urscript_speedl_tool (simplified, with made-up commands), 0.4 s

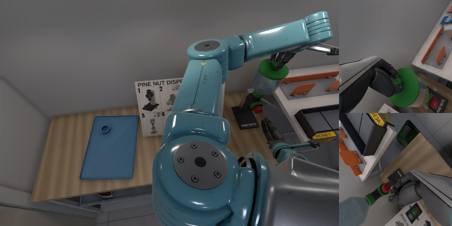R 381 646 373, -17 -8 98, 29 95 13, 5, tips 15 37 125, 21 57 126, 4 56 125. L 385 467 516, 0 100 0, -19 0 -98, 17, tips 16 -30 124, 22 -62 125, 4 -61 125. Base. Camera 836, -2 84 55, 100 3 0

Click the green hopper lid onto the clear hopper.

right: speedl(in_tool([0.000, -0.001, -0.002, 0.00, 0.00, 0.00]), a=5)
right: rq_move(238)
right: set_thumb([0.000, -0.003, -0.001])
right: set_index([0.000, 0.003, -0.001])
right: set_middle([0.000, 0.000, 0.000])
left: speedl(in_tool([0.001, -0.001, -0.007, 0.00, 0.00, 0.00]), a=5)
left: rq_move(190)
left: set_thumb([-0.001, 0.021, 0.003])
left: set_index([-0.001, -0.017, 0.002])
left: set_middle([0.000, -0.016, 0.002])
set_base([0.000, 0.000, 0.000])
